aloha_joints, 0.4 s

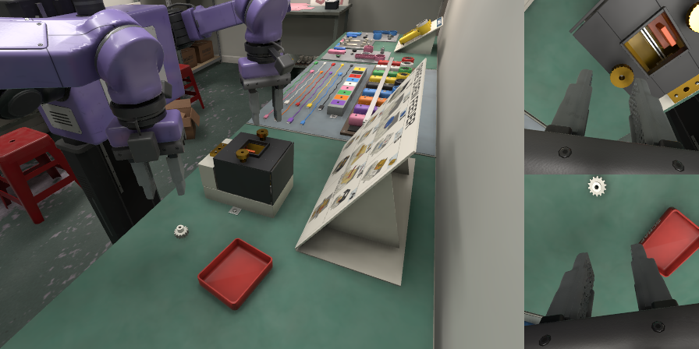R joints 144 61 44 123 -38 -98 137, 413 -253 950, 0 0 -100, 84 55 0, 38. L joints 103 21 90 93 -40 -116 -120, 474 14 966, 0 1 -100, -78 -63 -1, 38. Torso joints 666. Base. Camera 729 -513 1244, -37 71 -60, 90 43 -5
[1.792, 0.364, 1.579, 1.617, -0.690, -2.028, -2.097, 0.41, 2.518, 1.068, 0.776, 2.150, -0.667, -1.714, 2.393, 0.41, 0.666, 0.000, 0.000, 0.000]

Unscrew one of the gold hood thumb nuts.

[1.771, 0.365, 1.599, 1.619, -0.698, -2.044, -2.130, 0.41, 2.520, 1.068, 0.776, 2.149, -0.664, -1.716, 2.393, 0.41, 0.665, 0.000, 0.000, 0.000]
